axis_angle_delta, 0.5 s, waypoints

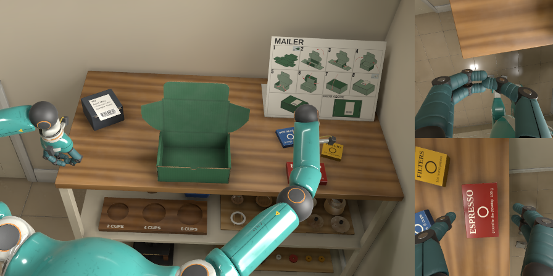R 677 -472 65, 6 -24 -97, -98 -21 0, 102, tips 0 -60 145, 12 59 147, -12 59 147. L 416 253 149, 14 -1 -99, 1 -100 1, 0, tips 0 6 129, 12 -3 130, -12 -3 130. Base. Camera -344 -314 1234, 66 12 -74, 23 -97 4

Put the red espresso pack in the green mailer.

right position: 0.3 0.3 -4.6; rotation: 0.04 -0.17 0.99 0.2; gripper: 10.3; thumb: 0.0 0.0 0.0; index: 0.0 0.0 0.0; middle: 0.0 0.1 0.0
left position: 0.0 0.0 0.0; thumb: 0.0 -0.1 -0.1; index: 0.0 0.1 0.0; middle: 0.0 0.1 -0.1
base: 0.0 0.0 0.0
